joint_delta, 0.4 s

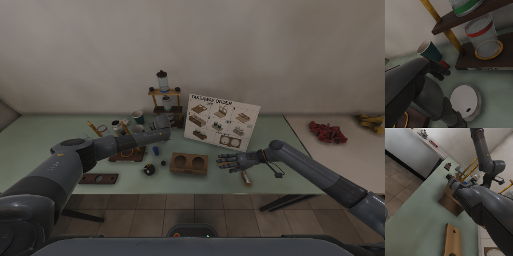R joints 2 63 -26 106 111 -57 -81, 412 -226 879, 3 28 -96, 7 96 28, 26, tips 58 103 74, 33 138 102, 6 153 101, -22 145 97. L joints 53 38 -80 73 29 -70 108, 668 215 869, 1 2 -100, -73 -68 -2, 96, tips 17 10 123, 29 -103 124, 6 -103 124, -13 -40 66. Torso joints 775. Base. Head 0 49. Camera 128 0 1527, 66 0 -75, 0 -100 0

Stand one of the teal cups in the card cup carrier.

R500500500499500500500501t501500500i500505494m500499500r500500500 L490474492462487521506499t500499500i500500500m500500500r500500500 B500500500
